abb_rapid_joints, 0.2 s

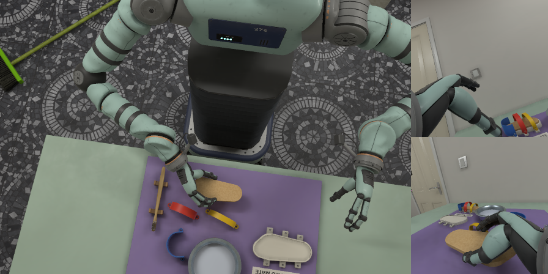R joints 35 45 -43 117 42 -39 92, 475 -27 69, 1 82 -58, 99 6 11, 52, tips 13 6 105, 18 68 105, 4 73 106. L joints 8 77 -8 133 2 -39 116, 505 279 222, 71 -41 -57, -68 -19 -71, 81, tips 13 10 103, 18 -89 104, 3 -89 105. Torso joints 225. Base. Camera 642 -23 1170, -27 -4 -96, -15 99 0
T_ROB_R: MoveAbsJ [34.8,44.7,-43.3,116.5,42.1,-39.0,92.1], vmax, fine, tool0;
T_ROB_R: g_MoveTo 52.1;
T_ROB_R: Set_thumb [12.8,5.9,104.6];
T_ROB_R: Set_index [17.9,67.8,105.3];
T_ROB_R: Set_middle [3.6,73.3,105.8];
T_ROB_L: MoveAbsJ [8.1,76.6,-7.9,133.0,2.3,-39.0,116.1], vmax, fine, tool0;
T_ROB_L: g_MoveTo 80.6;
T_ROB_L: Set_thumb [12.7,10.3,103.3];
T_ROB_L: Set_index [17.8,-89.0,104.3];
T_ROB_L: Set_middle [3.4,-89.5,105.3];
Set_torso [225.0];
Set_base [0.0,0.0,0.0];

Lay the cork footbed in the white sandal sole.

T_ROB_R: MoveAbsJ [42.0,39.8,-44.1,113.8,44.0,-45.4,96.1], vmax, fine, tool0;
T_ROB_R: g_MoveTo 37.6;
T_ROB_R: Set_thumb [13.0,8.2,104.6];
T_ROB_R: Set_index [17.8,68.1,105.3];
T_ROB_R: Set_middle [4.1,69.0,105.2];
T_ROB_L: MoveAbsJ [8.1,76.7,-7.9,133.0,2.3,-38.9,116.1], vmax, fine, tool0;
Set_base [-0.1,0.1,0.0];
